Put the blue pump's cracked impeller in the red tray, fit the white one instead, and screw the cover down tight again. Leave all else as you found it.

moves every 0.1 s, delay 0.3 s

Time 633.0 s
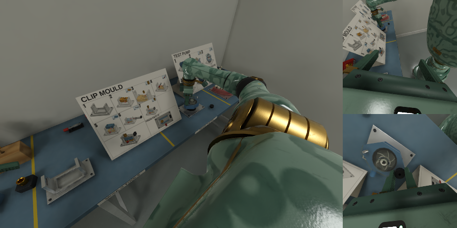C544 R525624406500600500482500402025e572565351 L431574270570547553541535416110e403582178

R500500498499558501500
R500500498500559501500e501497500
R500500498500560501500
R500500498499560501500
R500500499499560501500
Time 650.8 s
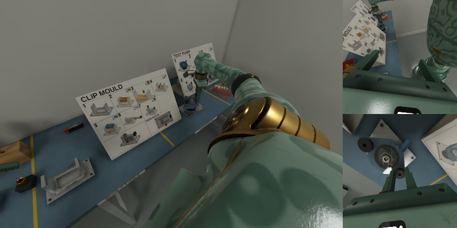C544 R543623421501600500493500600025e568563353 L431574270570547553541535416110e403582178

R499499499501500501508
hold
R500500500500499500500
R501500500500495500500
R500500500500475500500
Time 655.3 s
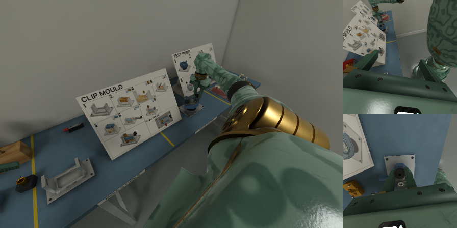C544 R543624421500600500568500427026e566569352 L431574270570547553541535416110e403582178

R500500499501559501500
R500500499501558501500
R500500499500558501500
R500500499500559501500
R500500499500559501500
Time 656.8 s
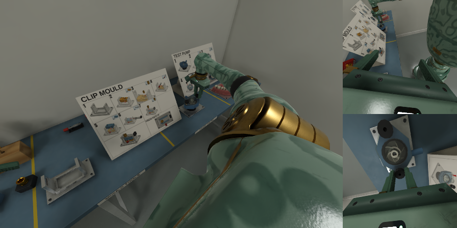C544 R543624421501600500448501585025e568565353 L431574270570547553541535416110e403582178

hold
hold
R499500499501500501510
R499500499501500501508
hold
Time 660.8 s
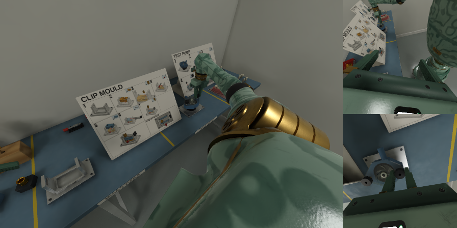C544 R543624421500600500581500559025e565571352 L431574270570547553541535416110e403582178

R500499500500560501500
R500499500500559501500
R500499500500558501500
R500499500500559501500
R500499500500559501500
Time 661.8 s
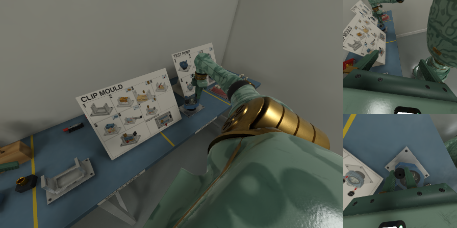C544 R543624421501600500508500400025e566569352 L432574270570547553541535416110e403582178

R500499499500559501500
R500499499500559501500e501500499
R500499499500558501500
R500499499500558501500
R500499499500559501500
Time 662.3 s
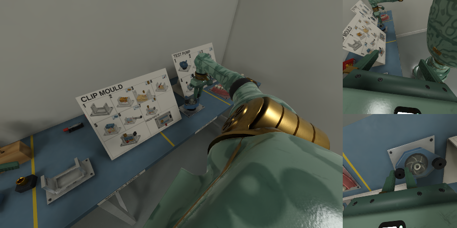C544 R543624421500600500414500449025e567567353 L432574270570547553541535416110e403582178

R500499499500559501500
R500499499500559501500
R499500499501559501500
R499500499501559501500
R499500499501558501500
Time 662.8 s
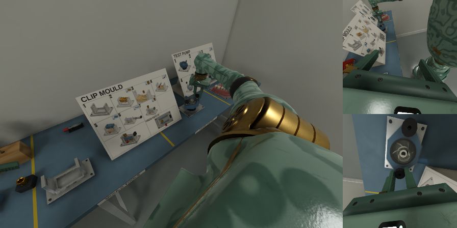C544 R543624421501600500416501554025e567566353 L431574270570547553541535415110e403582178

R499499499501545501500
R499499499501522501500
hold
hold
R500499499500500501510
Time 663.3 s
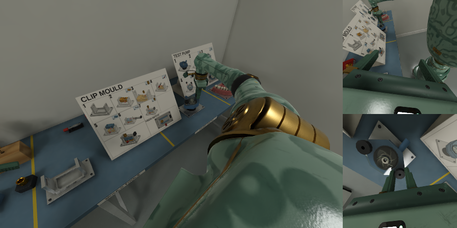C544 R543624421501600500496500600025e568564353 L431574270570547553541535415110e403582177

R500499499500500501508
hold
R500500500
R500500500501496500500
R500500500501475500500
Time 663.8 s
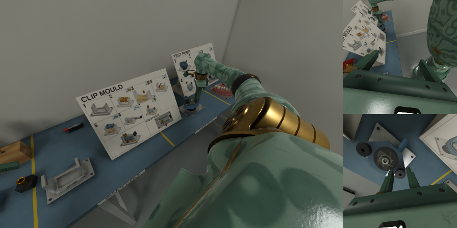C544 R543624421500600500498500600033e568564353 L431574270570547553541535416110e403582178

R500499500500453500500
R500500500500444499500
R500500500500443499500
R500499499500442500500
R500499499500442500500e498506499
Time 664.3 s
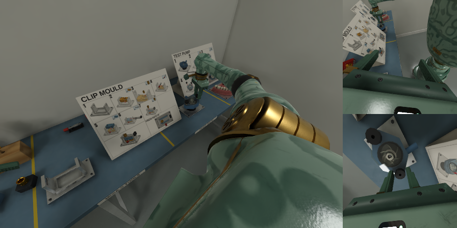C544 R543624421500600500453500588033e568564353 L431574270570547553541535416110e403582178

R500500499500443499500
R500500500500442499500
R500500500500442500500
R501499500500442500500
R501499500500442500500
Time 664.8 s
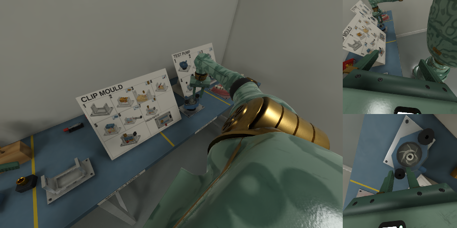C544 R543624421500600500400500498033e567567353 L431574270570547553541535416110e403582178

R500500499501442500500
R500500499501442499500
R501499500500442499500
R500499500500443499500
R500500500501442500500
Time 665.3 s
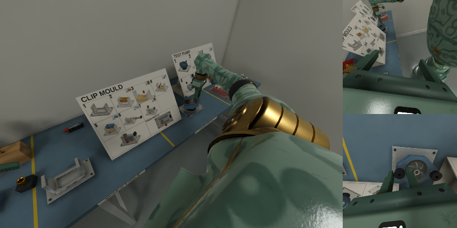C544 R543624421500600500456500410033e567568352 L431574270570547553541535416110e404582178

R500500500500442500500
R500499500500442500500
R500499500501442499500
R501500499501442499500
R501500499500443500500
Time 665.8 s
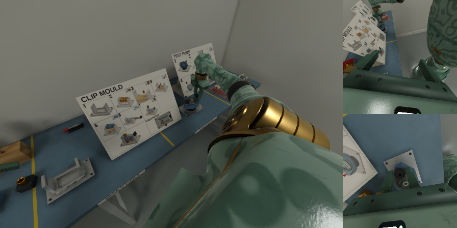C544 R543624421500600500560500420033e566569352 L431574270570547553541535416110e403582178

R500499500500442500500e496505500
R499499500500442500500
R500500500500445499500
R501500500501463500500
R501500499501482500467
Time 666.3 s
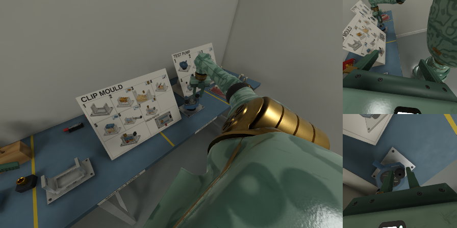C544 R543624421500600500599500517033e565571352 L431574270570547553541535416110e403582178

R500499499500493500500
hold
hold
R500499500500504500500
R500499500500525500500
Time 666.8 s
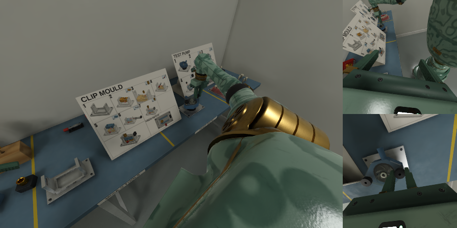C544 R543624421500600500579500561025e565572352 L431574270570547553541535416110e403582178

R500499500500547501500
R500499500500557501500
R500499500500558501500
R500499500500559501500
R500499500500559501500
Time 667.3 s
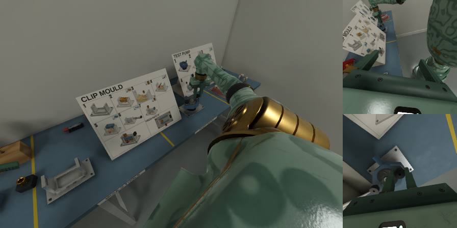C544 R543624421500600500598500518025e565571352 L431574270570547553541535416110e403582178

R500499500500559501500
R500499500501559501500
R500499500501559501500e502500499
R501499500501559501500
R501499500501559501500
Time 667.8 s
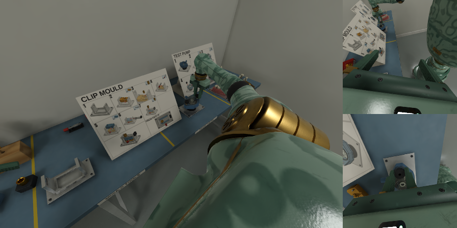C544 R543624421501600500559499420025e566570352 L431574270570547553541535416110e403582178

R501499499500558501500
R501499499500558501500
R500499499500559500500
R500499499500559500500
R500499499500559501500
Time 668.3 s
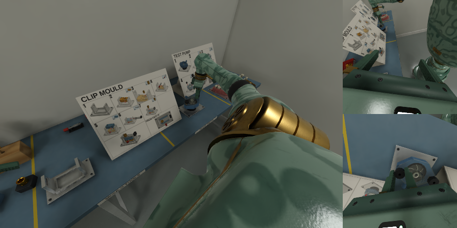C544 R543624421500600500454500411025e567569352 L431574270570547553541535415110e404582178

R500499498500559501500
R500499498500559501500
R500499498500558501500e501500500
R500499498500559501500
R499499498500560501500
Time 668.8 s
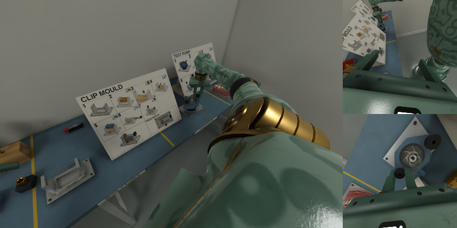C544 R543624421501600500400501502025e568566352 L431574270570547553541535415110e403582177

R500499499500560501500
R501499500500560501500
R501499500500557501500
R501499499500536500500
R501499499500514500500
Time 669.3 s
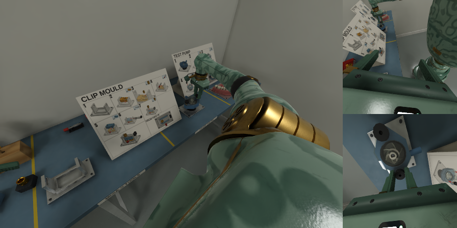C544 R543624421500600500456500590026e568565353 L432574270570547553541535416110e404582178

hold
hold
R501499499500500500513
hold
hold
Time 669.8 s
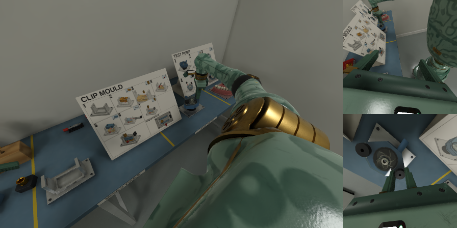C544 R543624421500600500498500600025e569564353 L431574270570547553541535416110e403582178

R500500500
hold
hold
hold
R500490499500498500522
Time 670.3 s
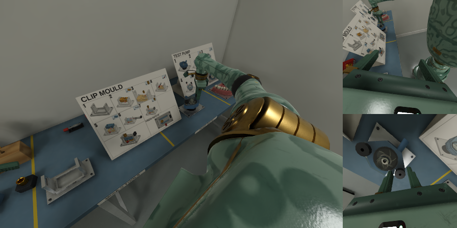C544 R543624421500600500498500600038e569564353 L431574270570547553541535416110e403582178

R500482499500494500500
R499482499501482499500
R498487498501468499500
R497488497501456498500
R494487496502447497500e505498498
R493487494502444496500e506499497
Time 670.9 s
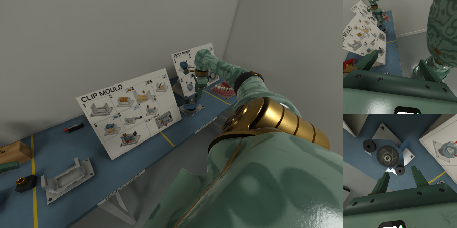C544 R543619421500600501485499599060e570561353 L431574270570547553541535416110e403582178

R492488493502443495500e507498497
R491489493503444494500e508498497
R491490493503444493500e508499496
R492490491503444491500e507504495
R493490490503444489500
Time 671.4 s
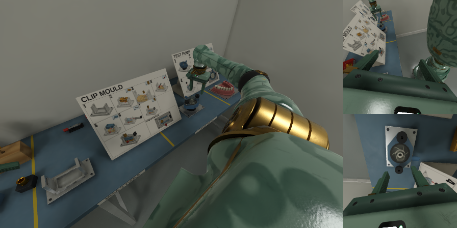C544 R539612418503600506410500543060e573560352 L431574270570547553541535416110e403582178

R495491490503444487500
R497491489503445485500
R500491488503446483500
R503491488503447481500e506520489
R504492488503448478500
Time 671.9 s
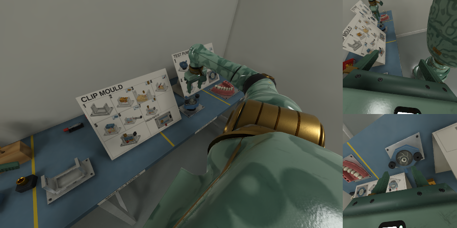C544 R535607414509598519420518443060e577562349 L431574270570547553541535416110e403582178

R503492488503449476500
R503492488502450473500
R502493488502452470500
R501493488502455469500
R499493488502459469500
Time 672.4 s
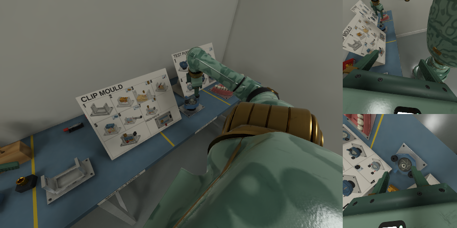C544 R536602407516591538515536408060e582571343 L431574270570547553541535415110e403582178

R499494490502469474500
R499495493501479481500
R499497496501489490500
hold
R500500500500500499500
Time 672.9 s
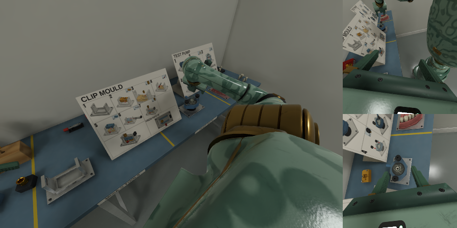C544 R537598401525577559588508453060e586573338 L431574270570547553541535416110e403582178

hold
hold
hold
hold
hold
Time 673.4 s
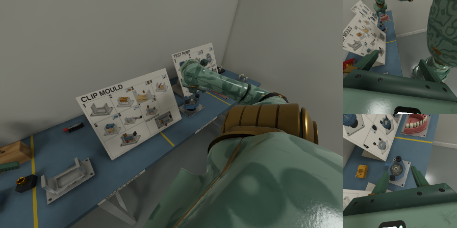C544 R536597400526574562592500461060e587573338 L431574270570547553541535416110e403582178

hold
hold
hold
hold
hold
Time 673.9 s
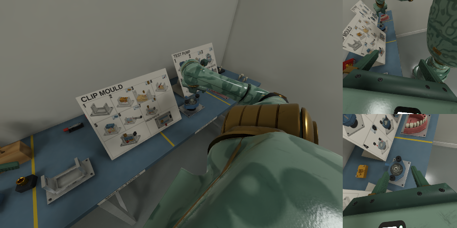C544 R536597400526574562592500461060e587573338 L431574270570547553541535416110e403582178

hold
hold
hold
hold
hold
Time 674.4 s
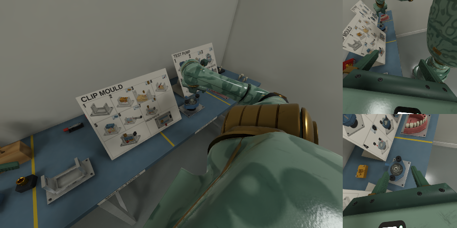C544 R536597400526574562592500461060e587573338 L431574270570547553541535416110e403582178

done
